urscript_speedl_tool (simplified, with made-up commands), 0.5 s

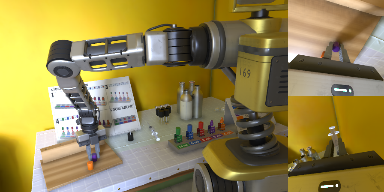R 536 248 1137, -11 2 99, 99 0 11, 15. L -230 513 785, 0 100 0, 86 0 51, 21. Base. Camera 1293, -1 31 95, 100 4 0

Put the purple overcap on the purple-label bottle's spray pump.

right: speedl(in_tool([0.000, 0.000, 0.000, 0.00, 0.00, 0.00]), a=5)
right: rq_move(255)
left: speedl(in_tool([0.000, 0.000, -0.039, 0.00, 0.00, 0.00]), a=5)
left: rq_move(224)
set_base([0.000, 0.000, 0.000])
